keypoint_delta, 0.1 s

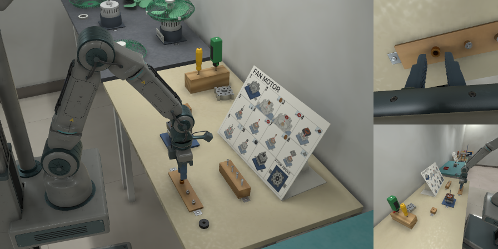R -25 1056 1173, 0 100 0, 23 0 -97, 26. Base. Camera 1112, -1 59 81, 100 1 0

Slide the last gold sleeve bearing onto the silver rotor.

R499500500502501500502501500 B500500500
